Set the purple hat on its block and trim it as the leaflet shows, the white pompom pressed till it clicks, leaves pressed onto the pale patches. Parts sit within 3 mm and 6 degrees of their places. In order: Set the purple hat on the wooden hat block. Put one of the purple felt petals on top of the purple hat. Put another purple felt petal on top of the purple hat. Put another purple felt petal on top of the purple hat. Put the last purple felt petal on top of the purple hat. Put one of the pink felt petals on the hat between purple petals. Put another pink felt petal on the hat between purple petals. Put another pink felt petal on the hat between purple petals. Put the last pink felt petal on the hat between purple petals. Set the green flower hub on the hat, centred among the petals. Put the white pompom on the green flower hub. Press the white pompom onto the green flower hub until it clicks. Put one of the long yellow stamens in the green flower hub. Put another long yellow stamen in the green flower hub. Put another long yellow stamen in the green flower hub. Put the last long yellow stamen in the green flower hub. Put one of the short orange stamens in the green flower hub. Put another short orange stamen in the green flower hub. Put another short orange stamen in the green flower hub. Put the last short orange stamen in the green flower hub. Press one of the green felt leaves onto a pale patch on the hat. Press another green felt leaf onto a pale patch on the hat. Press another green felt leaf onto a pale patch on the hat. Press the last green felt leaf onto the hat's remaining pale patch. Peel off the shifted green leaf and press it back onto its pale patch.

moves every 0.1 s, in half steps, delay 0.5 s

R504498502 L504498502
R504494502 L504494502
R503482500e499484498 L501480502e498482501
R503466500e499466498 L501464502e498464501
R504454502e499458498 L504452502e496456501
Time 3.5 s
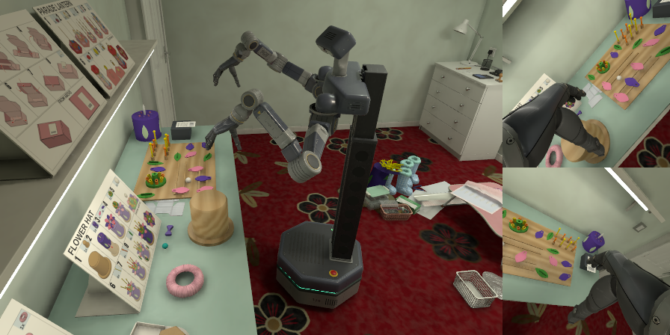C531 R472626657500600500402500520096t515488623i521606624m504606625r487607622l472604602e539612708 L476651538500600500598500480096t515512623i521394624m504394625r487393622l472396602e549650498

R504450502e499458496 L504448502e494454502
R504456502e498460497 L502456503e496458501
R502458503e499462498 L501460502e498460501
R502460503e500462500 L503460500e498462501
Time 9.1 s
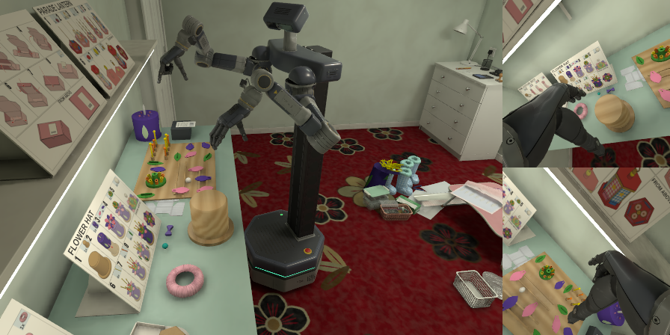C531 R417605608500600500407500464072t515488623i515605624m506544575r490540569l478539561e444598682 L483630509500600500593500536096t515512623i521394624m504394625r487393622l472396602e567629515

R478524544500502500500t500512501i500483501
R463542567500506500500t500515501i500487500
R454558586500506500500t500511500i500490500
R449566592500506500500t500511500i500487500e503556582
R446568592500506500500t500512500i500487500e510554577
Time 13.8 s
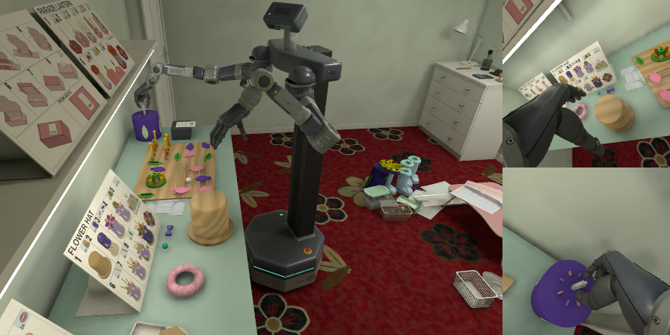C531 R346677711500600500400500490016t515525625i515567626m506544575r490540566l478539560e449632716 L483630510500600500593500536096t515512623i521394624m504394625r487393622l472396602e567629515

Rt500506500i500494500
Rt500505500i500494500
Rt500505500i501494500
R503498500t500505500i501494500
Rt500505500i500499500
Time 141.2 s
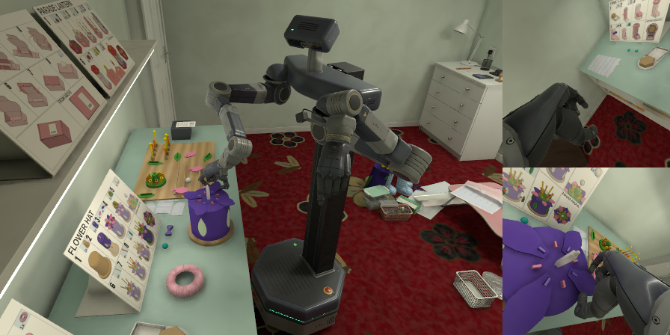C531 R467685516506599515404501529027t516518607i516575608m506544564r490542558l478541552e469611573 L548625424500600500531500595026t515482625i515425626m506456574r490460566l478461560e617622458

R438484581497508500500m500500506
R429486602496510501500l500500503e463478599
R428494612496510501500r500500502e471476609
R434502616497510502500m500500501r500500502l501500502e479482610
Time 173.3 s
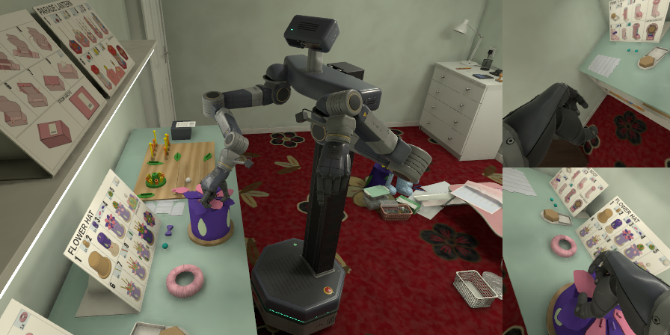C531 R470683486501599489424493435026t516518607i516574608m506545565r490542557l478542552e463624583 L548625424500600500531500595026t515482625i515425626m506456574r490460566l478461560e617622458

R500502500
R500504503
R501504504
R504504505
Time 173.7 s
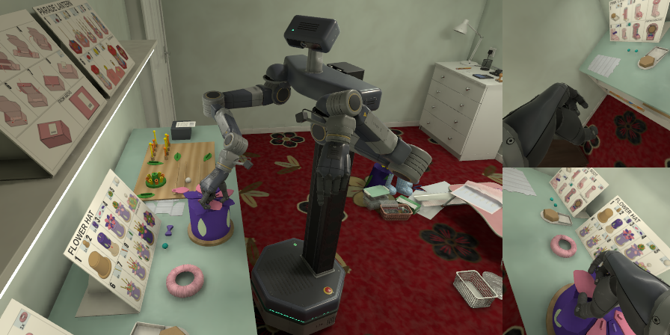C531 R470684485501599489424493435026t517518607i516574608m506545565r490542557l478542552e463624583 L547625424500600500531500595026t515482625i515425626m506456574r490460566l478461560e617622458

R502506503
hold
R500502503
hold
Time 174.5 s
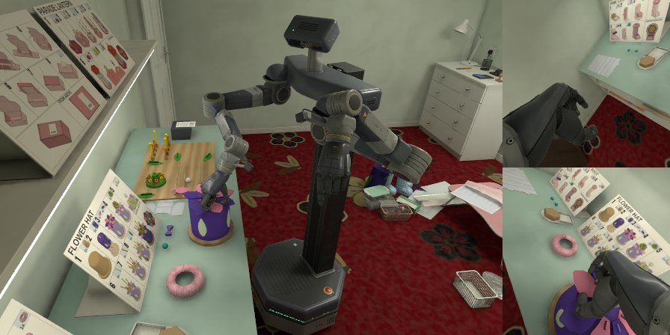C531 R470686485501599489424493435026t516518607i516574608m506545565r490542557l478542552e463626582 L548625424500600500531500595026t515482625i515425626m506456574r490460566l478461560e617622458

Re503446488 Le502500499
Re508440487
Re513440483
Re515442484
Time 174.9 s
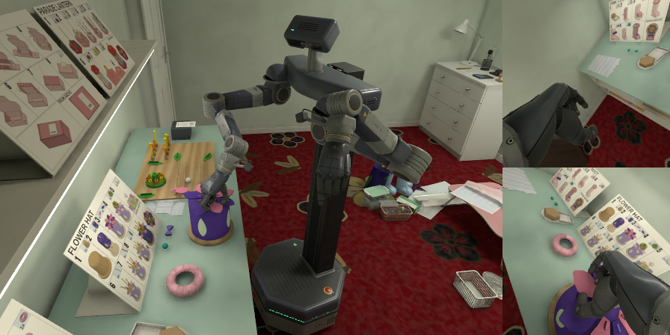C531 R470686485501599489424493435026t517518607i516574608m506545565r490542557l478542552e464626582 L548625424500600500531500595026t515482625i515425626m506456574r490460566l478461560e617622458

Re517450485
hold
hold
hold
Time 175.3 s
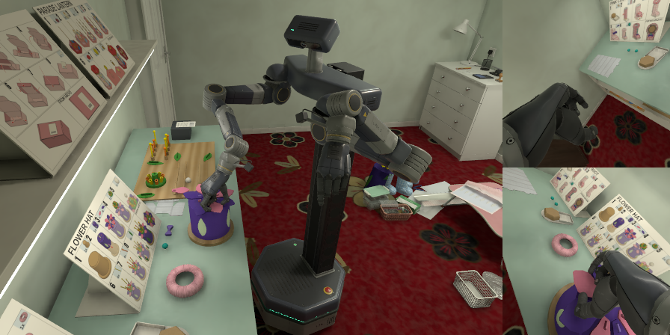C531 R470686485501599489424493435026t516518607i516575608m506545565r490542557l478542552e465613580 L548625424500600500531500595026t515482625i515425626m506456574r490460566l478461560e617622458

R500500503
hold
hold
R501498502t500502500i501496499
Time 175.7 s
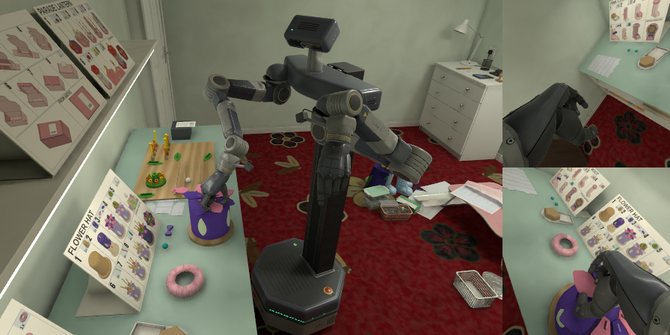C531 R470686485501599489424493435026t516518607i516574608m506545565r490542557l478542552e467606578 L548625424500600500531500595026t515482625i515425626m506456574r490460566l478461560e617622458

R501496502t500501500i500499500
Rt499499500i500501500
R501492504t500497500i500503500
R501484504t499496502i499504500
R500474507500504500500t500497501m500499502r500500502l500500502e502482503
R497454517500518500500t499497504i499504504m500499505l500498504e507468502
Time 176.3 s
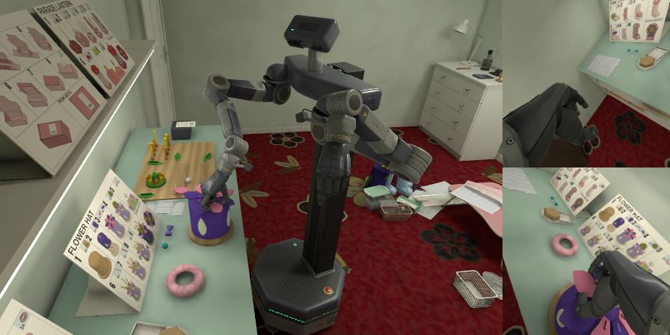C531 R470686485501599489424494435026t517518607i516574608m506545565r490542557l478542552e467606578 L548625424500600500531500595026t515482625i515425626m506456574r490460566l478461560e617622458

R491438532500536500500m500500506r500498506l500499503e509460506
R472436560500552497500m500500506r500499504l501498504e506454518
R456444589500564497500m500500504r500501504l501499504e499458533
R445464607500570497500m500500503r500500502l501499503e485488543
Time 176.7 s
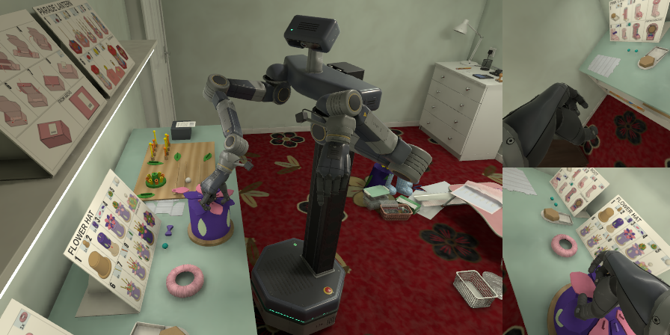C531 R470684485501599489424493435030t516516607i516577608m506545565r490542557l478542552e467605578 L547625424500600500531500595026t515482625i515425626m506456574r490460566l478461560e617622458

R441486613500572497500m500500502r500499503e481504541
R438504612500572497500l500500501e486500538
R438516612500572497500e486504535
R440530611500572497500e483516535
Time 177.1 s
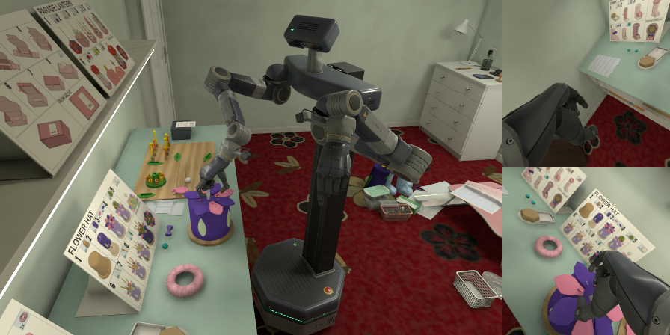C531 R465671495498599488407494463035t515513611i515581612m506544572r490541563l478540557e468594584 L548625424499600500531500595026t515482625i515425626m506456574r490460566l478461560e617622458

R441542608502570499500e484524529
R441552603502570499500e483534525
R442560597499572498500e482542523
R445572590499572498500e483552517
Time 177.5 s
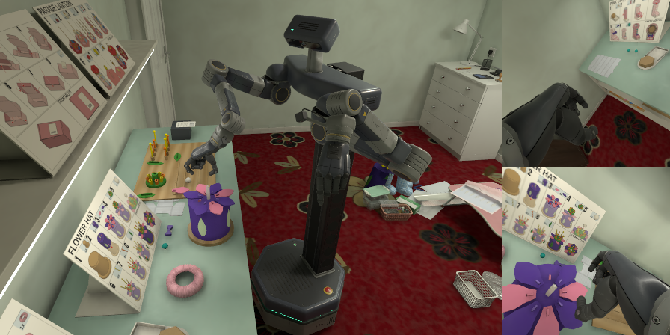C531 R453668516495599489401496510035t515513611i515581612m506544574r490540565l479539559e465594591 L547625424500600500531500595026t515482625i515425626m506456574r490460566l478461560e617622458

R449584582499570498500e484564509
R457594566499568498500e488578494
R463600552500568500500e495586484
R475594533498558501500e503578473
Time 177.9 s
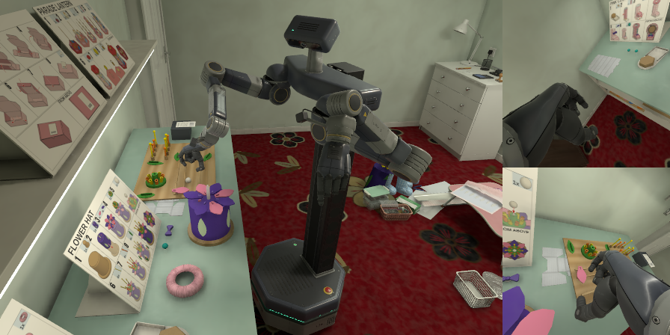C531 R440677539492599493420498560035t515513611i515581612m506544574r490540566l478539559e461599599 L548625424499600500531500595026t515482625i515425626m506456574r490460566l478461560e617622458

R485574516498542501500
R495540506498524501500 L502498503
R501510504
hold
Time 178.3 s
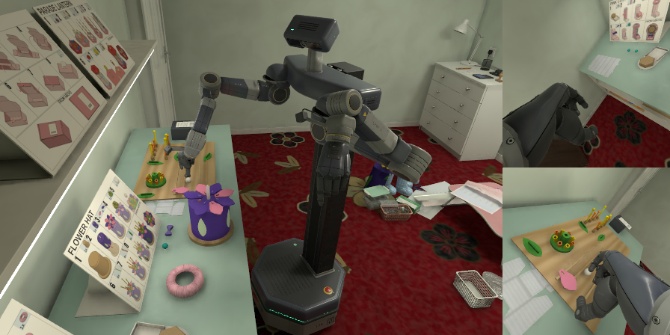C531 R427699558491600498470500595035t515513611i515581612m506544574r490540566l478539559e458618600 L547625424500600500531500595026t515482625i515425626m506456574r490460566l478461560e618622458

hold
R498516501
R497534500
R497538500
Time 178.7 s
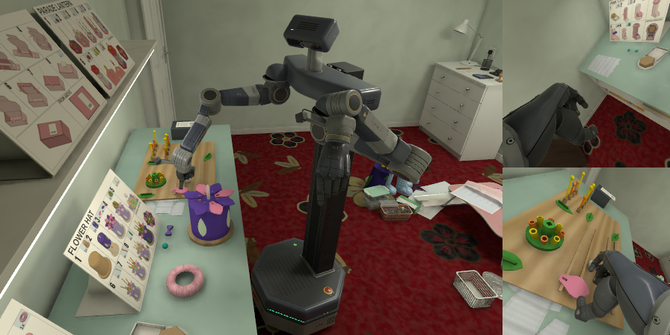C531 R424712561490599500497500600035t515513611i515581612m506544574r490540566l478539559e459627596 L547625424500600500531500595026t515482625i515425626m506456574r490460566l478461560e618622458

R496532501t501502496i501497496
R500520503t500502500i500497500m500500499
R502508503t500502496i500498496m500499500
R501502502t499501500i500499499
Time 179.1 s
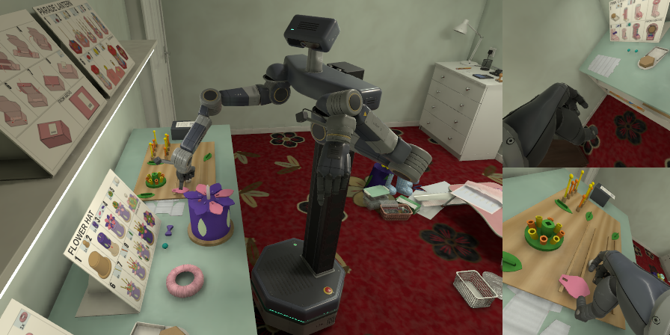C531 R423715561490599499497500600035t515513611i515581612m506544574r490540566l478539559e459629595 L548625424500600500531500595026t515482625i515425626m506456574r490460566l478461560e618622458

R501504502500500500500t500503499i501497498m500500498r500500498l501500498
Rt500504500i500496499m500500497r500500497l501500497
Rt501502498i500498499m500500501r500500501l500500501
Rm500500502r500500502l500500502
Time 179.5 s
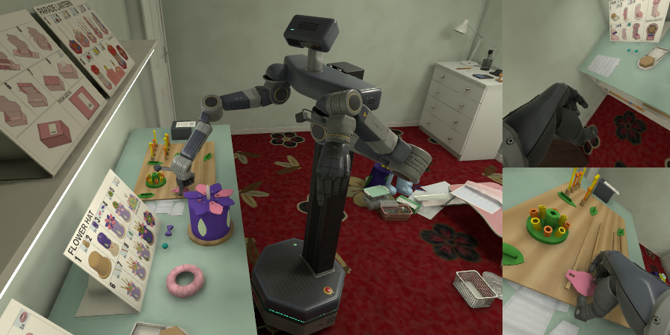C531 R423721561490599499497500600032t516515610i515579611m506544574r490540566l478539559e460633594 L547625424500600500531500595026t515482625i515425626m506456574r490460566l478461560e618622458

Rt500499500i500497499m500500501r500500501l500500501
Rt500501501i501495499m500500497r500500497l501500498
Rt500502501
Rt501505498i501495499m500500497r500500497l501500497
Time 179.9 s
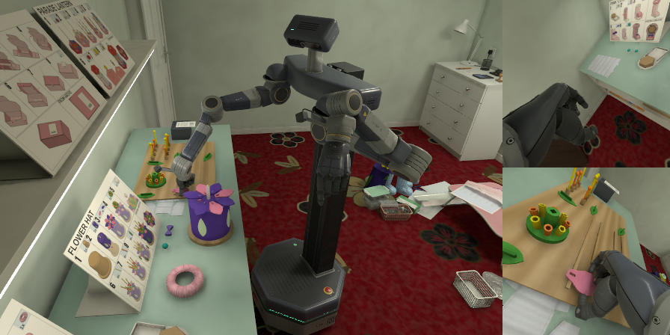C531 R423721561490599500497500600027t515517608i516576608m506543572r490540564l479539557e460634593 L547625424500600500531500595026t515482625i515425626m506456574r490460566l478461560e618622458

R500498503m500500497r500500497
R500492503m500500497l500500498
R501488502m500500497r500500497l500500498
R502486503t499504499i500495499m500500497l500501498
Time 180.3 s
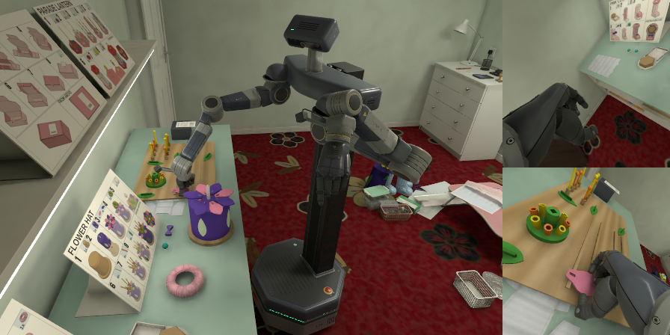C531 R423721561490599500497500600027t516516608i516574607m506543572r490540564l479539558e460634593 L547625424500600500531500595026t515482625i515425626m506456574r490460566l478461560e618622458

R502484503500498500500m500500497r500501498
R501476502500484500500e493476508
R501466502500468497500i501494498m500501498r500501499l500501499e491458522
R501452502500454497500e488450531
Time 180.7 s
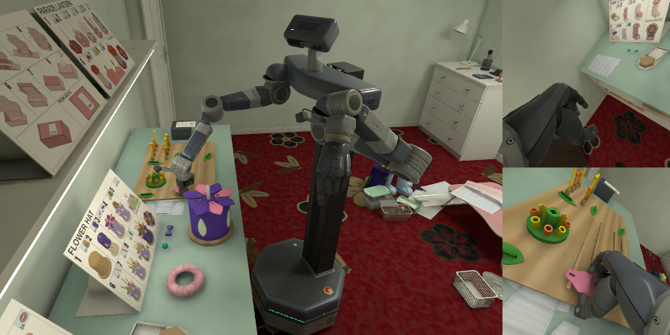C531 R422720561490599500497500600026t517518607i517574608m506543568r490540561l479539555e460633594 L547625424500600500531500595026t515482625i515425626m506456574r490460566l478461560e618622458

R502444499500444497500e490442537 Le499500498
R504440495502440496500r500501499l500501499e494440536
R506440491502440496500e498444534
R508442487502440496500e502442533
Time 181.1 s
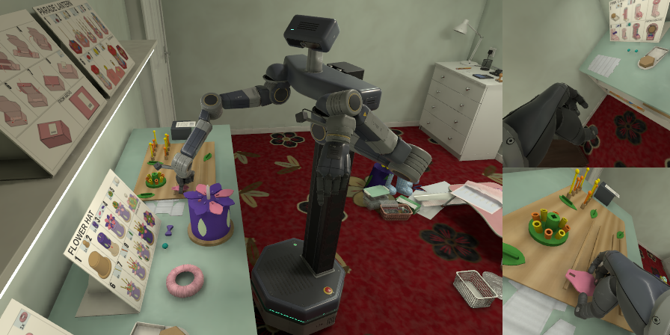C531 R422716561490599499488500599026t516518607i516574608m506543565r490541559l479540554e459627597 L547625424500600500531500595026t515482625i515425626m506456574r490460566l478461560e617622458

R507444482500440497500e504448529
R508446477502440499500e507452530
R511448475503440498500e509456528
R513452471503440498500e509460526
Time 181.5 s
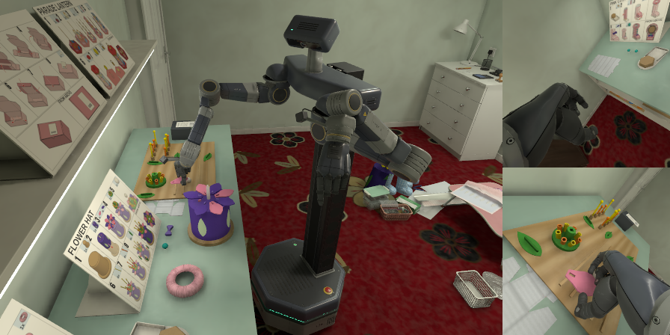C531 R423705560493600497452500588026t516518607i516574608m506544564r490541558l478541553e457617603 L547625424500600500531500595026t515482625i515425626m506456574r490460566l478461560e617622458

R511454465502440499500e509466523
R513458461502440499500e510472520
R516462458503440500500e507480517
R517468455503440500500e505486514
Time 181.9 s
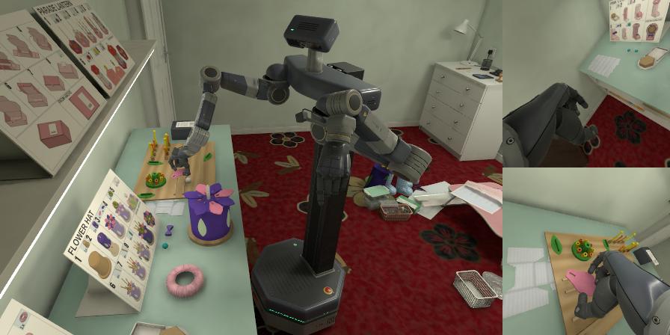C531 R425691554497600496414500551026t516518607i516574608m506544564r490542558l478542552e459602612 L547625424500600500531500595026t515482625i515425626m506456574r490460566l478461560e617622458

R517472453503440500500e504490509
R519476451503440500500e502496506
R519480449503440500500e499502506
R521486447503440500500e496510498
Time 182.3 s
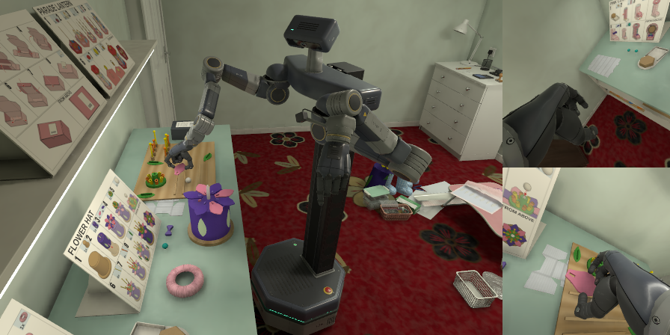C531 R427682547500600498401500513026t516518607i516574608m506544564r490542558l478542552e460597616 L548625424500600500531500595026t515482625i515425626m506456574r490460566l478461560e617622458

R521488447501440502500e495514496
R521490447501438502500e492522493
R521494447501438502500e489532488
R521498447501440504500e488538484
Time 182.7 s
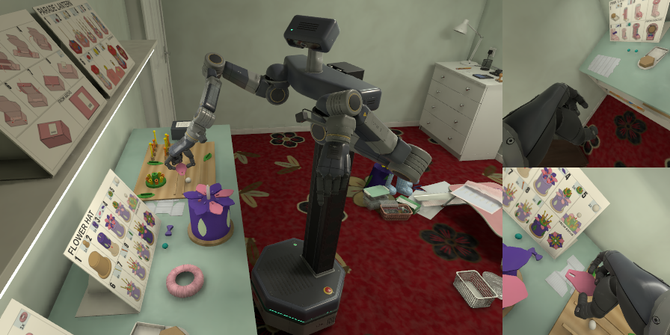C531 R432676534500600501408500461026t516518607i516574608m506544564r490542558l478542552e461594618 L547625424500600500531500595026t515482625i515425626m506456574r490460566l478461560e617622458

R521500447501440504500
R521502447501438504500
R521506447501438504500
R521508447500438503500
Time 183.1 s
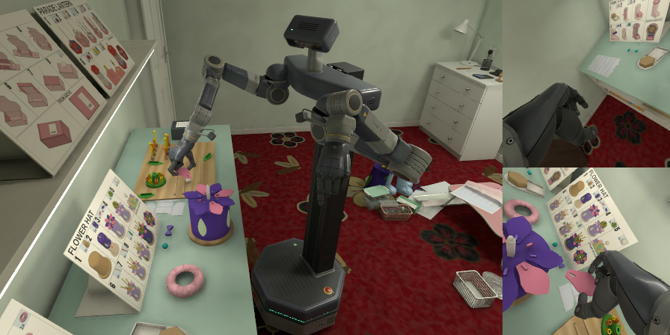C531 R436673522498600503436501423026t516518607i516574608m506544564r490542558l478542552e460599616 L548625424500600500531500595026t515482625i515425626m506456574r490460566l478461560e617622458

R519510449500438503500e501560444
R521514450499440506500e508548437
R520518453498442504500e514546428
R516518464498448504500e517536435
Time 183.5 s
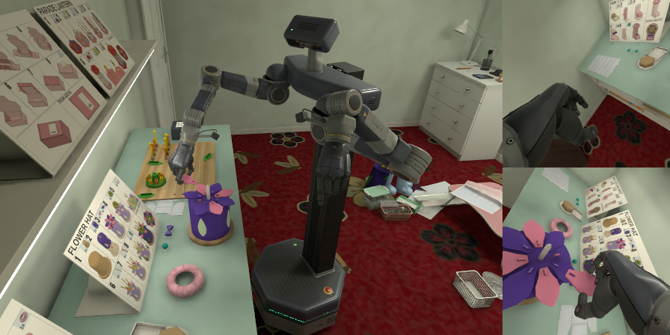C531 R440674511494600502472500404026t516518607i516574608m506544564r490542558l478542552e457607612 L547625424500600500531500595026t515482625i515425626m506456574r490460566l478461560e617622458

R511518475498460504500
R506510488497478502500
R503502500498494501500
R501498504
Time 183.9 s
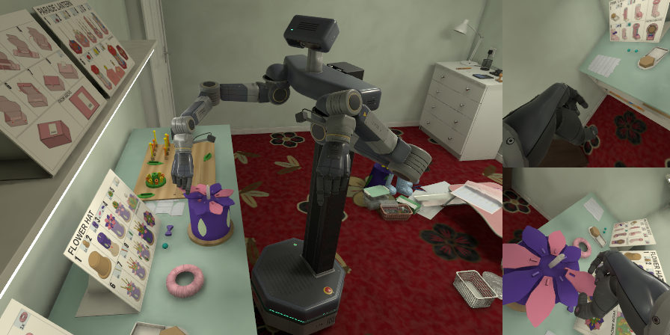C531 R445677497492600498524500403026t516518607i516574608m506544564r490542558l478542552e459623596 L547625424500600500531500595026t515482625i515425626m506456574r490460566l478461560e617622458

hold
R502500503
R502506503502500499500
R505514504502500496500
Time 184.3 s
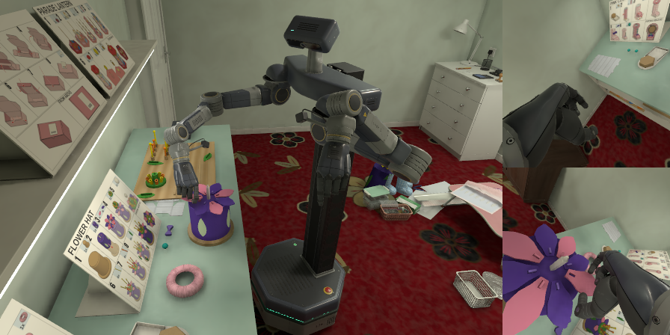C531 R447680491491599495547499411026t516518607i516574608m506544564r490542558l478542552e461627589 L548625424500600500531500595026t515482625i515425626m506456574r490460566l478461560e617622458

R506512501
R503506500
R500502507
R498502511
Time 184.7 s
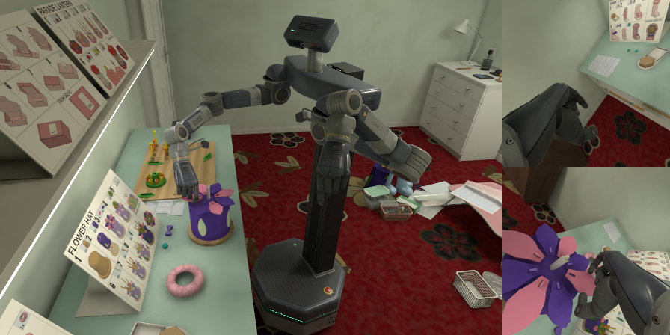C531 R447680492491599495546500411026t516518607i516574608m506544564r490542558l478542552e461627589 L547625424500600500531500595026t515482625i515425626m506456574r490460566l478461560e617622458

R499502506
R500500497
R499500496
R497502500
